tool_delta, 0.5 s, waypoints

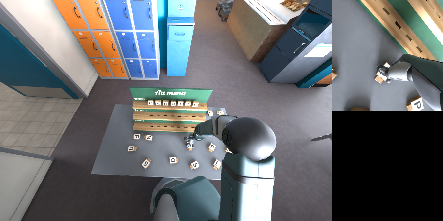R 185 810 203, 0 80 -61, 0 61 80, 0, tips 53 63 109, 21 42 64, 4 50 119. Base. Head 70 58. Camera 828, 0 84 54, 100 0 0

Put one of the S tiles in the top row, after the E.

R500500501500500500500t505485506i500500500m500497499 B500500500 E500500
